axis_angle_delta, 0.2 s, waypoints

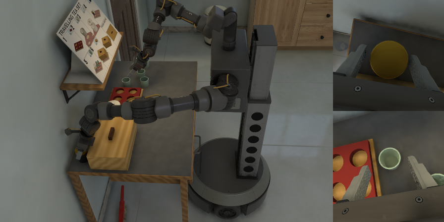R 609 -179 868, 64 1 -77, 1 -100 0, 66. L 756 408 822, 42 0 -91, 1 -100 0, 74. Base. Camera 147 1449 2083, 12 -72 -68, -99 -10 -6

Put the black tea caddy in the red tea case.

right position: 0.0 0.0 0.0
left position: 0.0 0.0 0.1; rotation: 0.24 -0.80 -0.55 0.8; gripper: 7.0
base: 0.0 0.0 0.1
